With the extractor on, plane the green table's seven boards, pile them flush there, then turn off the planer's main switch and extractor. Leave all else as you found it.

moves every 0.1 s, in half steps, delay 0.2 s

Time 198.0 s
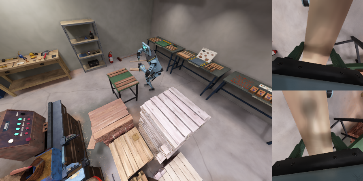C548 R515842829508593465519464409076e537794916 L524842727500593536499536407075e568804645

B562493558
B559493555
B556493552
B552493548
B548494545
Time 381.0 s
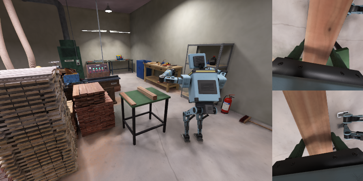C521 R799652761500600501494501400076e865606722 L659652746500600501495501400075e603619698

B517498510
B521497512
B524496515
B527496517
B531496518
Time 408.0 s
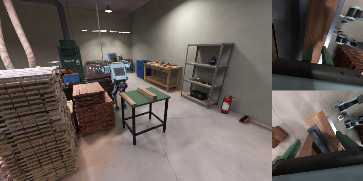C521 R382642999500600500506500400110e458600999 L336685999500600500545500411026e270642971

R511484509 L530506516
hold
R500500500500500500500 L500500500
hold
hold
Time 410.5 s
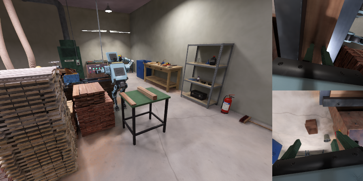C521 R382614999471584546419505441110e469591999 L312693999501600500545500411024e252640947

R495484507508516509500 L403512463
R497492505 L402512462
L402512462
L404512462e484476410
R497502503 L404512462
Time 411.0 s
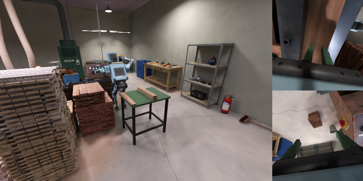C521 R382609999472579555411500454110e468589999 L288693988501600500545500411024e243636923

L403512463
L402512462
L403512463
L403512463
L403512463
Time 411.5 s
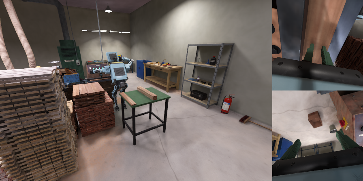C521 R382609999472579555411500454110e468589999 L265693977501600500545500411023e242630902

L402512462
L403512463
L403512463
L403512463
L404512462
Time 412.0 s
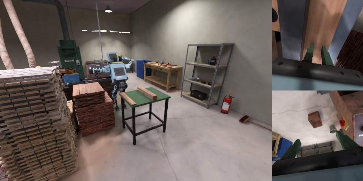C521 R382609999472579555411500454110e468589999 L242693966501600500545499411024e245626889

L404512462
L409512464
L421512471
L439512480
L462512491
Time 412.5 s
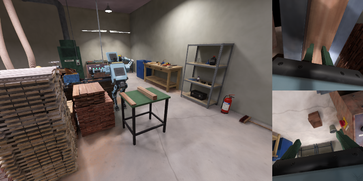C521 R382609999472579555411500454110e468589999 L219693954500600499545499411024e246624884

hold
L490512504501500501500
hold
hold
hold
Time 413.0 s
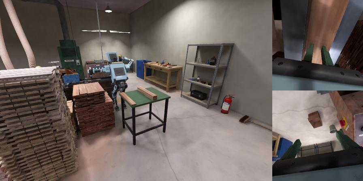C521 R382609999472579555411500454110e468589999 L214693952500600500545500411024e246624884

hold
R496500501
R493502501500502500500
R493502501
hold
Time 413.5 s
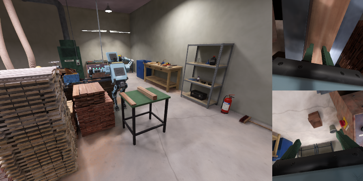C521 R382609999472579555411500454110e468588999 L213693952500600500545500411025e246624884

hold
hold
hold
L474512489
L452512479
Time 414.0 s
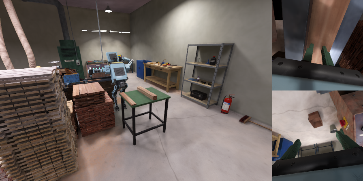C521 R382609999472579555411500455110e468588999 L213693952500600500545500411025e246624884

L442512474
L442512474
L439512471
L438512470
L439512471
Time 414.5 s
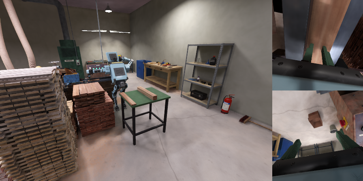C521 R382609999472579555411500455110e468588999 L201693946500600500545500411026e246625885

L450508477
L467488487
L481462493501500499500e497486503
L505434503
L536420516501500499540
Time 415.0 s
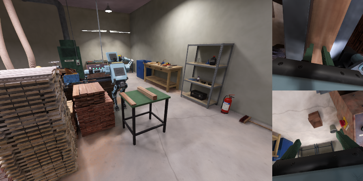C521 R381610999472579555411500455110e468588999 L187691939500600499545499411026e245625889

L562432530500500500540
L576446540500500500540
L584452543500500500540
L585452545499500499540
L585454545499500499540
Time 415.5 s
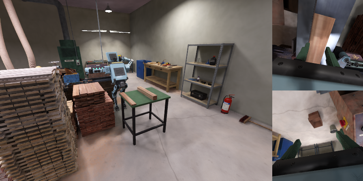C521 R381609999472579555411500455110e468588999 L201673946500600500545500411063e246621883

L585454545
L584454543
L585454545
L585454545
L584454543
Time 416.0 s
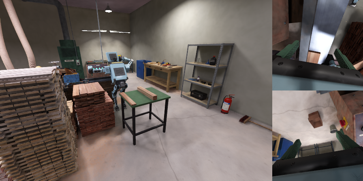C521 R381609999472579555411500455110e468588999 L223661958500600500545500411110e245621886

L582454544
L582454544e487490552
L584454543e488484556
L584454543
L584456543
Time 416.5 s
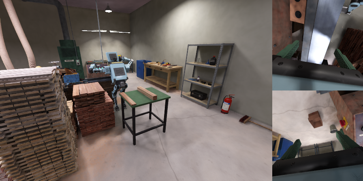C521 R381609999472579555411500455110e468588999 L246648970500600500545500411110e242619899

Re500500500 L578456543e497472569
L565464533e503464554
L547474522e505468539
R500500500 L525488513e503480519
L507496505
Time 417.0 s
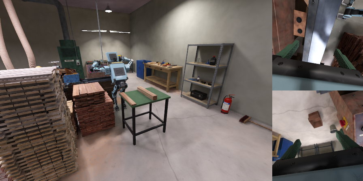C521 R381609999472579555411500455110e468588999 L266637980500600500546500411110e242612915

L500498500500500500500
L500500500
hold
hold
hold
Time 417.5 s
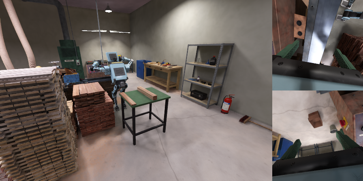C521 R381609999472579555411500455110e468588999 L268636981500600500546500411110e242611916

hold
hold
hold
B498499497
B492496489
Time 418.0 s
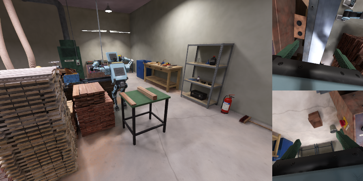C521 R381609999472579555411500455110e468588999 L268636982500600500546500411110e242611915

B483492478
B474487465
B465483454
B458481444
B453479436
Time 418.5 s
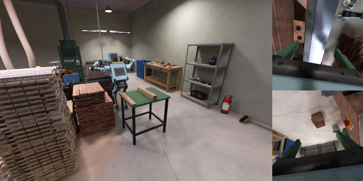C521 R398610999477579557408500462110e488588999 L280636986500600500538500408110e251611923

B448477430
B444475426
B442475423
B441475422
B443475424
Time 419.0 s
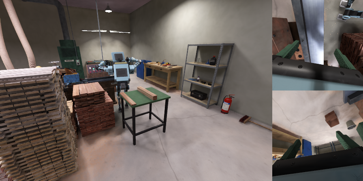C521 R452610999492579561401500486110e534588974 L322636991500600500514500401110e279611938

B445476426
B449477431
B454479439
B461482447
B469486457
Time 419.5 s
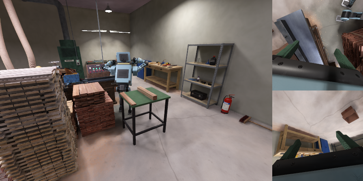C521 R499609976509579561401500514110e565588913 L367636984500600500486500401110e310611946

B477489469
B486493480
B494497492
hold
hold
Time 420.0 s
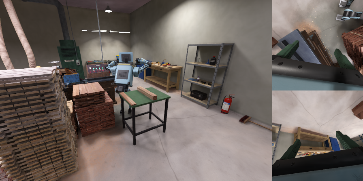C521 R517609952516579560404500526110e573588886 L386635977500600500474500404110e322611946

hold
hold
hold
hold
hold
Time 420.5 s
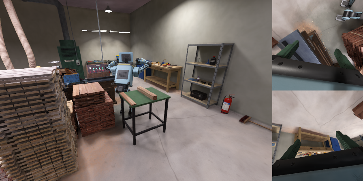C521 R516609953516579559404500526110e573588887 L386636978500600500474500403110e322611946

hold
hold
hold
hold
B502500499
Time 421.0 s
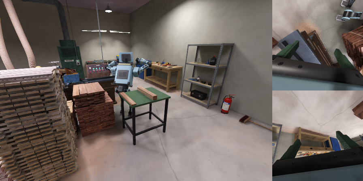C521 R516609953516579559404500526110e573588887 L386636978500600500474500403110e322611946

B504499496
B507497493
B511496490
B515495486
B518493483
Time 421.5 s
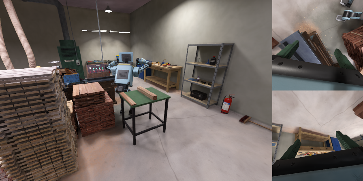C521 R519609954517579559404500528110e575588887 L389636980500600500473500404110e326611951

B521492480
B525491477
B528490473
B531488470
B533487468
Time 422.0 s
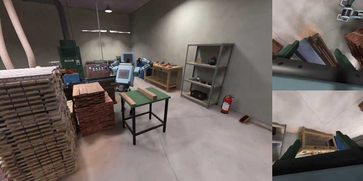C521 R533609957521579558406500535110e585588886 L405636993500600500466500406110e341611970

B537486465
B540485462
B542483459
B544482456
B547481454
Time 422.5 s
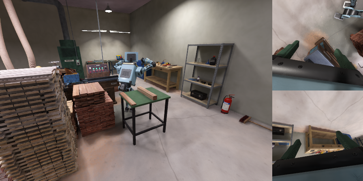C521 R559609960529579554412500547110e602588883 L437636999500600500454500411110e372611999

B550480452
B553479449
B555478447
B557477445
B559476443
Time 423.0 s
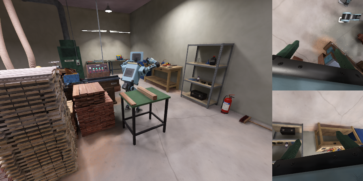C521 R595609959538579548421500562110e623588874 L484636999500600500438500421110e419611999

B560475442
B562474440
B563473438
B565473436
B566473436
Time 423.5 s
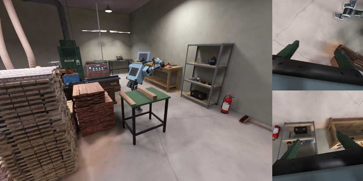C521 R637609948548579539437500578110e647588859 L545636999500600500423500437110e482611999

B567472435
B569471433
B570471432
B570470432
B570470432
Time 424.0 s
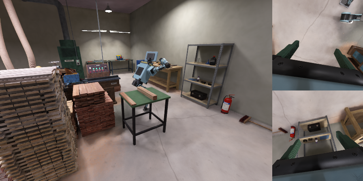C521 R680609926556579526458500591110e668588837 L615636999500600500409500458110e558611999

B570470431
B571470431
B571470430
B571470431
B570470432
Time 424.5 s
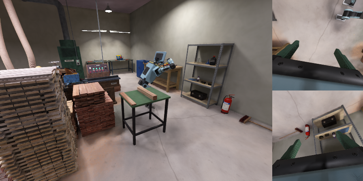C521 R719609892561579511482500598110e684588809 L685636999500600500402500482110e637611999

B570471432
B569471432
B569471432
B568471434
B567472435
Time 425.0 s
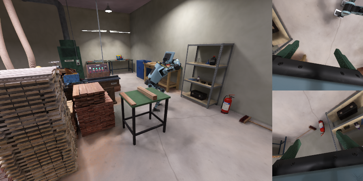C521 R747609849561579495508500600110e692588778 L747636982500600500400500508110e711611999

B566473436
B565473437
B563474439
B560475441
B559476442
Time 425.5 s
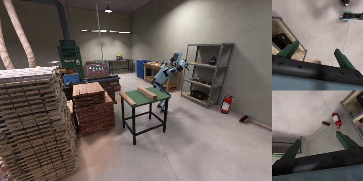C521 R762609804558579480532500595110e692588748 L794636932500600500405500532110e772611993

B557477444
B555478447
B553478449
B551479451
B549481453
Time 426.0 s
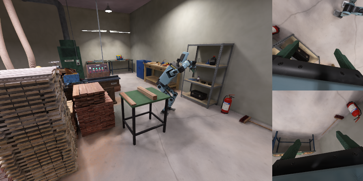C521 R767609762553579469551500586110e687588723 L825636881500600500414500551110e815611946

B546482456
B543483458
B540484461
B537486464
B535487467
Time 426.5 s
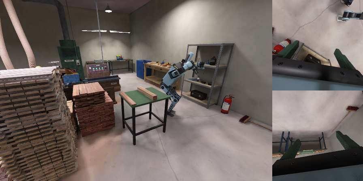C521 R764610729547579460565500576110e678588704 L841636836500600500424500565110e842611904

B532488470
B528489473
B525490475
B522492478
B519493482
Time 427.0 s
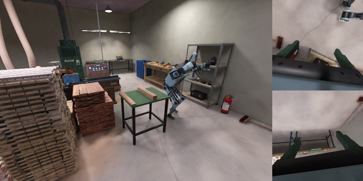C521 R758610706542579455573500568110e671588693 L848636804500600500432500573110e855611872

B516495486
B512496489
B508497492
B505498495
hold
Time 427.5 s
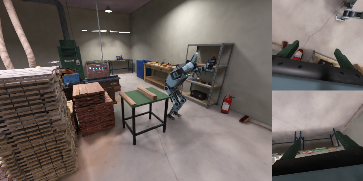C521 R755610695539579453577500564110e668588687 L850636788500600500436500577110e861611857

hold
hold
hold
hold
hold
